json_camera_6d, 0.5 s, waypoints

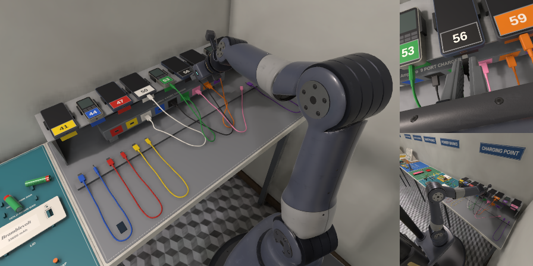R -13 -200 819, -45 6 89, 77 -47 42, 11. Base. Camera 597, -2 -68 -73
{"arm": {"position": [-0.013, -0.200, 0.819], "rotation": [-0.448, -0.879, -0.162, 0.774, -0.473, 0.421], "gripper": 0.011}, "base": [0.000, 0.000, 0.000]}

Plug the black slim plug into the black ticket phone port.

{"arm": {"position": [-0.017, -0.202, 0.824], "rotation": [-0.449, -0.879, -0.162, 0.774, -0.473, 0.421], "gripper": 0.000}, "base": [0.000, 0.000, 0.000]}
